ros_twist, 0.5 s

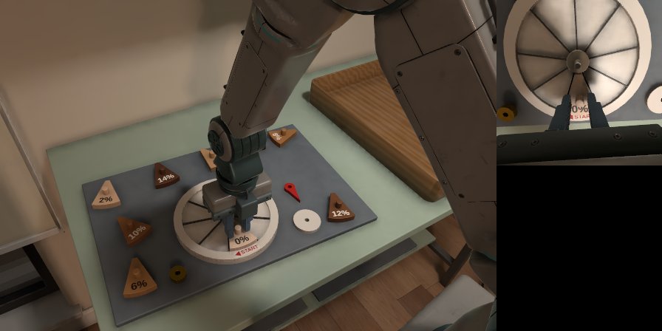R 480 70 53, 0 -1 -100, -14 -99 1, 24. Base. Camera 110 333 639, 58 -44 -69, -59 -81 3

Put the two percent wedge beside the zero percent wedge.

twist: {linear: {x: 0.099, y: 0.065, z: 0.061}, angular: {x: 0.01, y: 0.01, z: 0.19}}
gripper: {position: 0.034}
cmd_vel: {linear: {x: 0.000, y: 0.000}, angular: {z: 0.000}}
